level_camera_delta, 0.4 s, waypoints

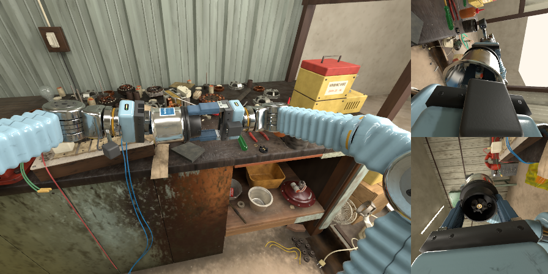R -32 226 384, -98 -1 -20, -4 99 11, 70. L -74 224 380, 95 18 25, 25 -93 -28, 20. Camera 416, 0 57 82, 100 0 0

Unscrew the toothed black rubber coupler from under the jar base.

R489499497501500499490 L514501494476502497490
